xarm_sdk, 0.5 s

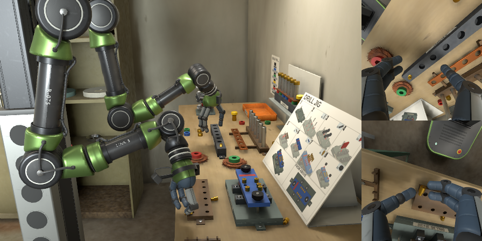R 338 -231 29, 0 0 -100, -36 93 0, 21, tips 0 -20 130, 12 19 130, -12 19 131. L 482 297 101, 0 0 -100, 77 64 0, 78, tips 0 48 146, 12 -47 147, -12 -47 147. Base. Camera 321 -1038 531, 2 96 -29, 100 -3 -4
right.set_servo_cartesian([337.6, -231.4, 28.8, -179.9, 0.2, -158.7])
right.set_gripper_position(143)
right.move_thumb(0.0, -19.5, 129.6)
right.move_index(11.5, 18.5, 130.4)
right.move_middle(-11.5, 19.0, 130.9)
left.set_servo_cartesian([481.8, 297.1, 100.7, 179.9, 0.2, 129.8])
left.set_gripper_position(527)
left.move_thumb(0.0, 48.1, 145.7)
left.move_index(11.5, -47.3, 146.6)
left.move_middle(-11.5, -47.1, 146.5)
base.move(0.0, 0.0, 0.0)

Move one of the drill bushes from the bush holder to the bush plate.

right.set_servo_cartesian([337.5, -230.8, 40.3, -179.9, 0.1, -158.7])
right.move_thumb(0.0, -19.3, 129.5)
right.move_index(11.5, 18.7, 130.5)
right.move_middle(-11.5, 19.2, 130.9)
left.set_gripper_position(531)
left.move_thumb(0.0, 48.0, 145.8)
left.move_middle(-11.5, -47.5, 146.5)
